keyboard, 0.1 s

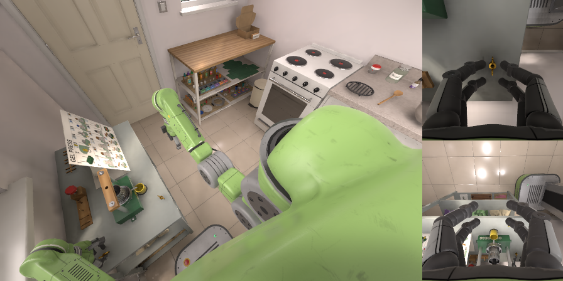R -166 607 445, 0 100 0, 61 0 -80, 49, tips 18 -33 147, 18 33 147, -18 33 147, -18 -33 147. L -470 796 -15, 0 100 0, 57 0 -82, 24, tips 18 20 147, 18 -19 146, -18 -20 146, -18 20 146. Base. Camera 845, 0 81 59, 100 0 0

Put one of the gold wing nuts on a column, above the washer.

L> f4
